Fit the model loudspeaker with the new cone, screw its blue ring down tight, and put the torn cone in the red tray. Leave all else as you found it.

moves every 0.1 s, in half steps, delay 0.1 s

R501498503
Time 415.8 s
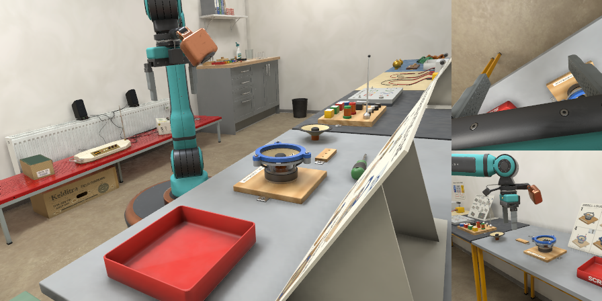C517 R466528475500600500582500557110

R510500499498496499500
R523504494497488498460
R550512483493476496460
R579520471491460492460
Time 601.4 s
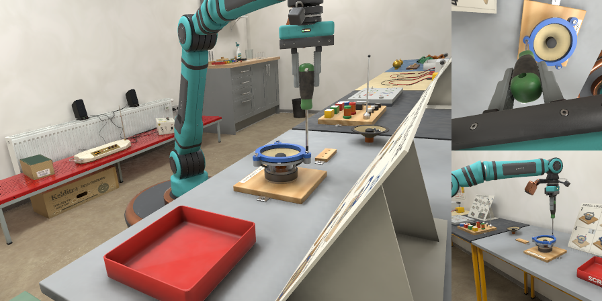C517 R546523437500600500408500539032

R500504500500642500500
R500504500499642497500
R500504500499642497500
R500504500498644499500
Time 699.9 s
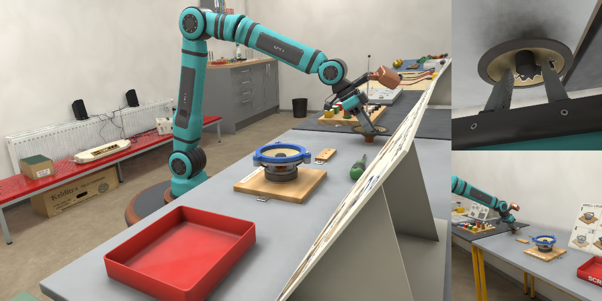C517 R619575520548584475547500588039

hold
hold
hold
R498494499
R498492499
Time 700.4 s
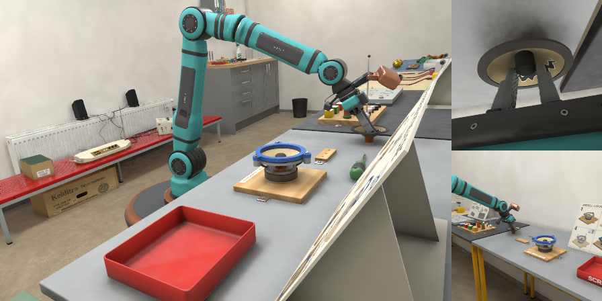C517 R619575520548584475547500588026

R497486501
R497480501
R499478502
hold
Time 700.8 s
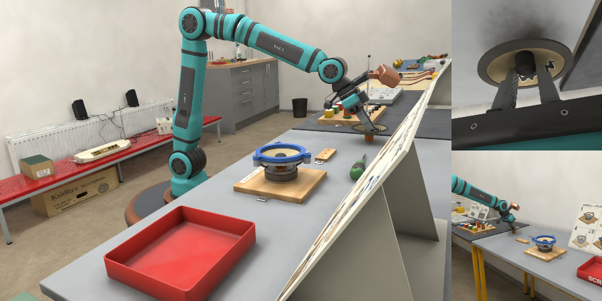C517 R619573520548584475547500588026

R499490502
R497494501
hold
hold
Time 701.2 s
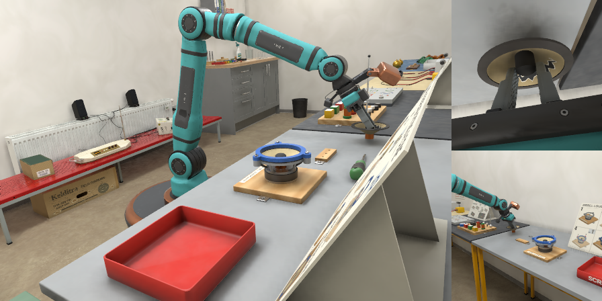C517 R619572520548584475547500588026

R495488497
R491474492500502500500
R482454483500506500500
R473438475500508500500
R460428462500512500500
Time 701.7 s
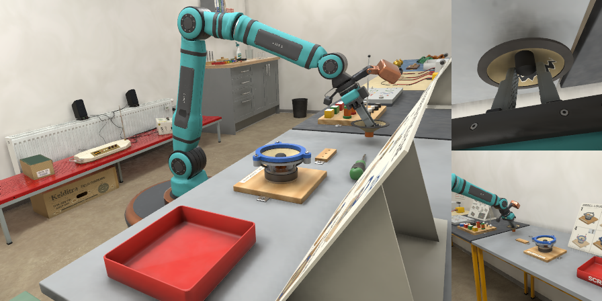C517 R617568518547584474548500588026

R449428450500514500500
R438436435500516500500
R426448423500516500500
R415460411500516500500
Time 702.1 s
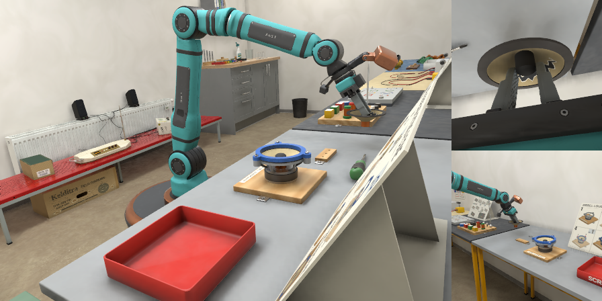C517 R609557509545584471555500584026

R408472403498516499500
R404478398497516501500
R402480397497518501500
R401480396499518502500
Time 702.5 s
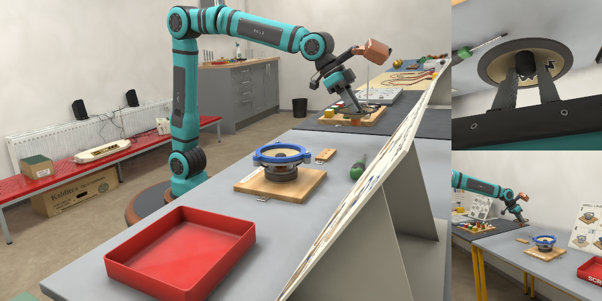C517 R594552493543584467562500578026

R401480396500518500500
R401480396500516500500
R401482396499516502500
R401482396499516502500
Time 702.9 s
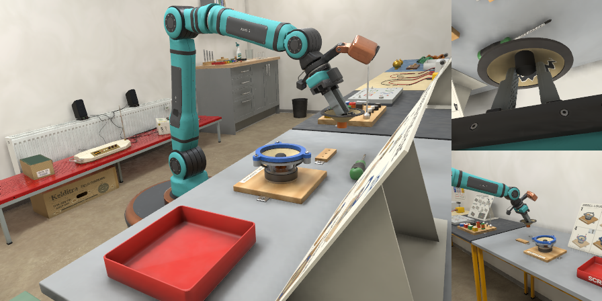C517 R578549476539584463569499572026

R401482396499516502500
R401482396497518501500
R401480396497518501500
R401482396498518499500
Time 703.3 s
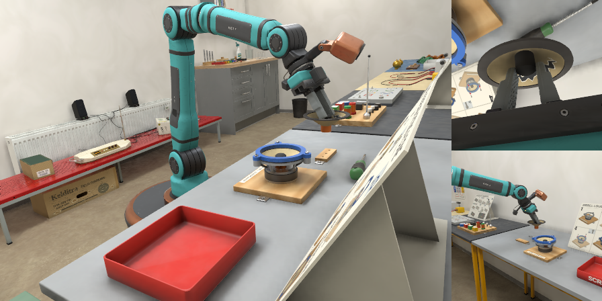C517 R564547461536584460575500566026

R401482396500516500500
R401482396499516502500
R401482396499516502500
R401480396499518502500
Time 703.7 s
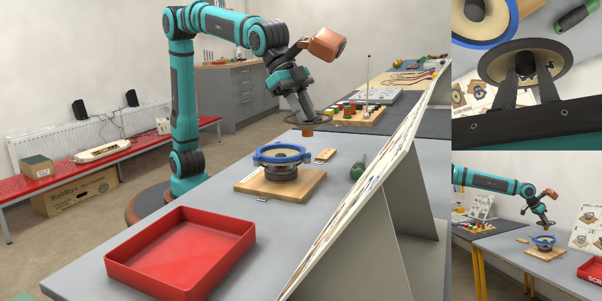C517 R545544441532584456582500558026

R400480398499518502500
R402482397499518502500
R402482397497516501500
R402482397498516499500
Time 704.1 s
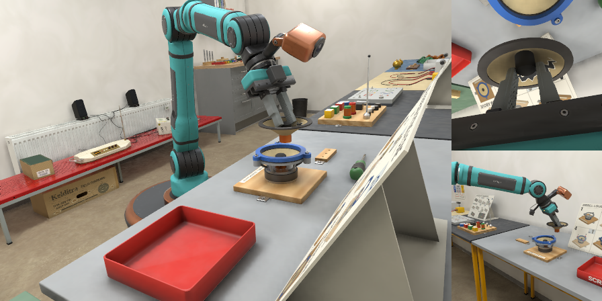C517 R529541424527584453587500550026

R402480397498516499500
R401480399499516502500
R401480399499516502500
R401482399499518502500
